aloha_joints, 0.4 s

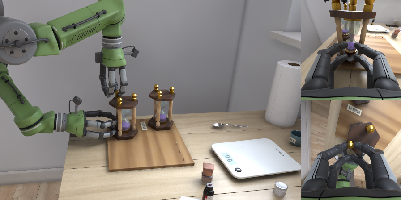R joints -40 0 70 35 132 132 -120, 441 110 158, 0 0 -100, 38 -92 0, 13, tips 18 -15 147, 18 14 147, -18 5 147, -18 -7 146. L joints -51 -17 -9 95 69 66 2, 437 86 49, 98 11 -16, 11 -99 1, 13, tips 18 15 146, 18 -15 146, -18 -15 147, -18 15 146. Torso joints 725. Base. Camera 414 -733 506, 16 90 -41, 99 -16 4
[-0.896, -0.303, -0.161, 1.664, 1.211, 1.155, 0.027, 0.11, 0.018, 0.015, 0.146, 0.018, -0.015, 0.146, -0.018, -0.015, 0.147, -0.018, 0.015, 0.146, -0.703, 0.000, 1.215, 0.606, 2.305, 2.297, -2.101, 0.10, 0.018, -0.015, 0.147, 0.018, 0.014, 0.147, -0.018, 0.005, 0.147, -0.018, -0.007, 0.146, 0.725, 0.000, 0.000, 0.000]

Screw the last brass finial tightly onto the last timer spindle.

[-0.888, -0.302, -0.166, 1.652, 1.222, 1.142, 0.040, 0.11, 0.018, 0.015, 0.146, 0.018, -0.015, 0.147, -0.018, -0.018, 0.148, -0.018, 0.015, 0.147, -0.715, 0.033, 1.145, 0.662, 2.280, 2.333, -1.759, 0.00, 0.018, -0.003, 0.141, 0.018, -0.003, 0.139, -0.018, -0.011, 0.137, -0.018, 0.008, 0.138, 0.725, 0.000, 0.000, 0.000]
